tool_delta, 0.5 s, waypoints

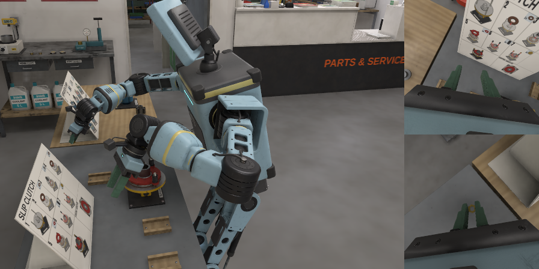R -602 775 1493, -48 86 17, 23 -6 97, 16. L -247 601 852, -47 86 -22, -43 0 90, 45. Base. Camera 855, 1 44 90, 100 -2 0

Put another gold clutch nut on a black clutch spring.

R418443390526482444496 L500500500
